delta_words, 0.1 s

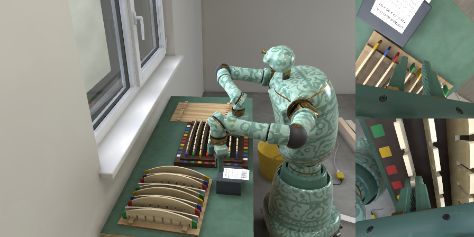R 270 923 1598, 0 100 -3, -98 1 19, 5. L 124 836 1182, 1 100 -1, 20 -1 -98, 25. Base. Camera 1001, -3 45 89, 100 6 0

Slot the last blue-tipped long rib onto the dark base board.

R down 3 away 2 tipaway 0 close 5 L right 0
